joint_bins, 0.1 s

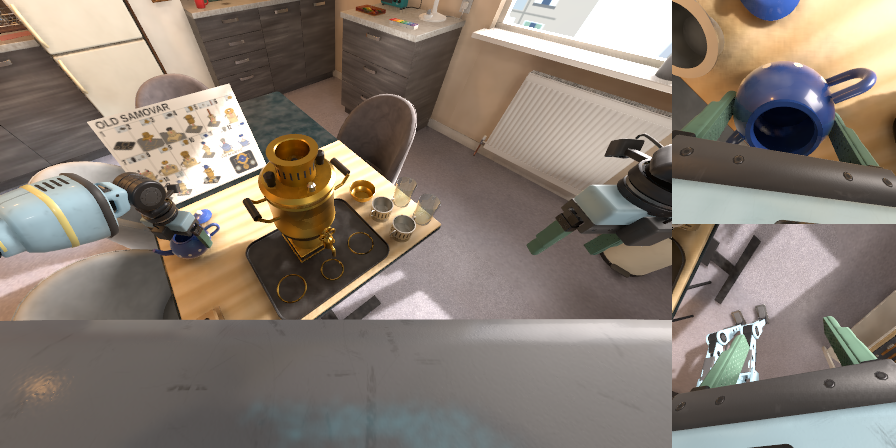R joints 126 85 -98 131 -83 97 -134, 331 -383 1053, 0 -1 -100, 0 -100 1, 88. L joints 91 60 -98 84 83 -67 18, 488 428 813, 0 0 -100, -16 -99 -1, 102. Torso joints 469. Base. Head 0 54. Camera 145 0 1377, 58 0 -81, 0 -100 0

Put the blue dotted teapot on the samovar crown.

128 128 128 128 128 128 128 204 133 131 130 134 129 122 130 213 128 128 128 128 128 128
